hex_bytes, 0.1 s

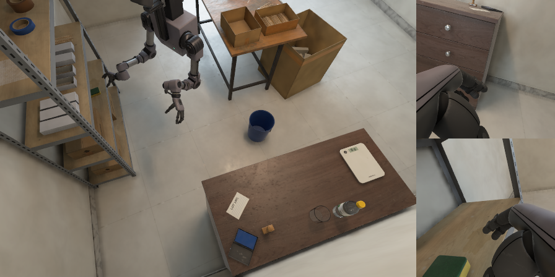R -897 1490 1313, -74 59 -34, -45 -5 89, 89, tips 15 -5 124, 25 99 126, 5 99 125, -11 40 66, -27 38 60. L -268 1328 845, -51 70 -49, -73 -5 69, 96, tips 15 12 123, 26 -105 124, 5 -106 125, -16 -106 122, -40 -102 103. Base. Camera 2093, -1 89 45, 100 1 0

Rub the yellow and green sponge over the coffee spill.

7BC7E675F803817801112800800800800800800800800800800800800800800800800800800800800800000800800800800800800800800800800800800800800800800800800
